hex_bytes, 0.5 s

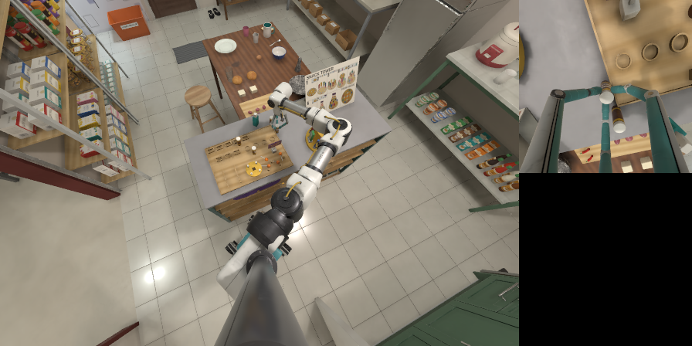R 120 976 728, 0 100 0, -91 0 41, 22, tips 0 -15 199, 15 9 199, -16 10 199. Base. Head -50 68. Camera 1040, 0 93 37, 100 0 0

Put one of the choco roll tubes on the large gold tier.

7836AD4667FE80181DF59800800800800800800800800800800800800800800
